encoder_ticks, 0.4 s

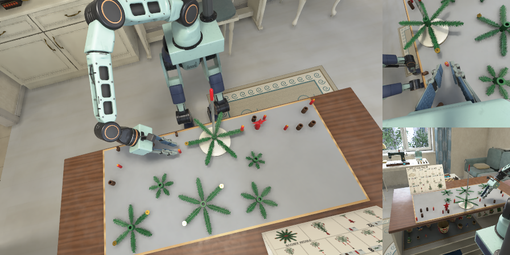R joints 57 57 33 79 5 65 -117, 526 -195 71, 8 57 -82, 99 -15 -1, 26. Torso joints 336. Camera 842 -82 849, -44 -1 -90, 23 97 -13
2691,2695,2419,2946,2101,2791,715,26,336

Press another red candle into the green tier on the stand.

2674,2713,2418,2972,2100,2741,719,26,336
